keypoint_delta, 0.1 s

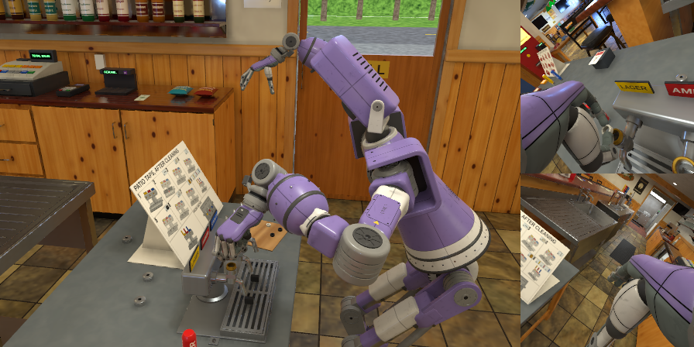R -9 365 1683, -12 99 -5, -99 -12 1, 96, tips 15 -12 123, 21 106 124, 4 106 125, -13 107 122. L -66 598 861, -2 100 -4, 74 4 67, 4, tips 18 -33 106, 18 -59 108, 6 -45 64, -10 -42 57. Base. Camera 789, 0 40 92, 100 0 0

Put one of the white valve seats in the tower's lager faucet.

R500500500t500500500i500500500m500500500r500500500 L500502497498500497505500503t500498498i501505498m500501501r500500500 B500500500
